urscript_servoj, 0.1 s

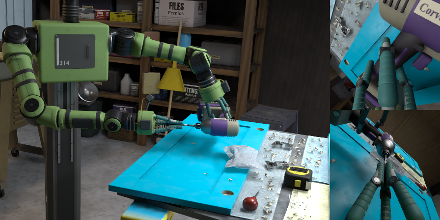R joints 43 -2 -70 73 -123 2 -88, 511 277 119, 41 91 -1, 32 -14 94, 4. L joints 65 67 -63 100 53 -98 54, 503 463 122, 18 43 -89, 48 -82 -30, 53. Torso joints 765. Camera 1881 -404 578, -88 40 -26, 40 91 5
servoj([0.7473, -0.0311, -1.2228, 1.2689, -2.1406, 0.0301, -1.5288]) # right
rq_move(245) # right
servoj([1.1425, 1.1636, -1.1061, 1.7408, 0.9332, -1.7118, 0.9439]) # left
rq_move(123) # left
set_torso([0.765])

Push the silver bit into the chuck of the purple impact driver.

servoj([0.7700, -0.0534, -1.2415, 1.2318, -2.1281, 0.0135, -1.5220]) # right
rq_move(255) # right
servoj([1.1429, 1.1832, -1.0970, 1.7754, 0.9528, -1.7052, 0.9166]) # left
rq_move(145) # left
